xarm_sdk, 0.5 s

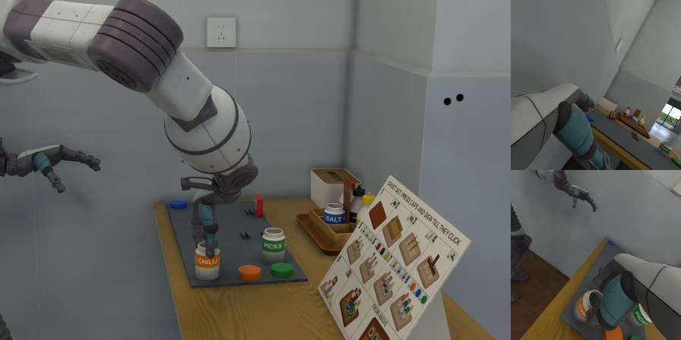R 372 -435 88, 1 5 -100, 46 89 5, 38, tips 21 26 153, 34 83 155, 9 86 154. L 372 115 136, 35 -85 -38, -92 -25 -29, 119, tips 21 14 152, 30 -130 154, 6 -130 154. Base. Camera -662 -1641 672, 68 69 -25, 72 -69 2
right.set_servo_cartesian([371.6, -435.1, 88.4, 177.2, -0.7, 152.5])
right.set_gripper_position(274)
right.move_thumb(21.3, 25.6, 152.8)
right.move_index(34.0, 82.7, 154.6)
right.move_middle(9.0, 86.1, 153.9)
left.set_servo_cartesian([371.8, 115.0, 135.9, -143.2, -61.3, -108.0])
left.set_gripper_position(850)
left.move_thumb(21.4, 13.6, 151.9)
left.move_index(29.9, -129.7, 153.6)
left.move_middle(5.8, -130.2, 154.5)
base.move(0.0, 0.0, 0.0)

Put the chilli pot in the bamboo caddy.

right.set_servo_cartesian([397.7, -431.7, 164.1, 177.1, -0.7, 152.0])
right.set_gripper_position(163)
right.move_thumb(21.8, 35.6, 151.9)
right.move_index(32.9, 77.1, 153.5)
right.move_middle(9.0, 81.1, 153.4)
left.set_servo_cartesian([372.0, 115.0, 136.2, -143.2, -61.3, -108.0])
left.move_index(29.9, -129.6, 153.6)
left.move_middle(5.8, -130.1, 154.5)
base.move(-0.1, -0.1, 0.0)
